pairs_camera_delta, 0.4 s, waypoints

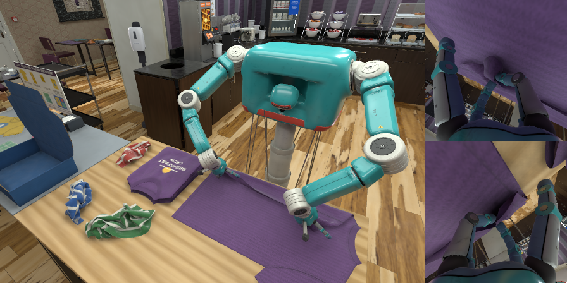R 54 149 1143, 34 35 87, 39 -90 21, 4, tips 0 -9 121, 84 0 118, 0 8 121, -86 0 117. L 384 310 881, 51 52 68, -70 71 -1, 3, tips 0 8 122, 84 0 118, 0 -8 121, -84 0 118. Base. Camera 1590, -2 -83 -55

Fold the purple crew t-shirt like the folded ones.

R: position x=-2 y=+1 z=-4 rotation rx=-1.9 ry=-0.6 rz=+0.9 grip=+37 thumb thumb_x=+0 thumb_y=-18 thumb_z=+3 index index_x=+12 index_y=+0 index_z=-9 middle middle_x=+0 middle_y=+19 middle_z=+3 ring ring_x=-9 ring_y=+0 ring_z=-7 | L: position x=-3 y=+0 z=-2 rotation rx=-0.7 ry=-0.8 rz=+1.2 grip=+38 thumb thumb_x=+0 thumb_y=+19 thumb_z=+1 index index_x=+12 index_y=+0 index_z=-9 middle middle_x=+0 middle_y=-19 middle_z=+3 ring ring_x=-12 ring_y=+0 ring_z=-9
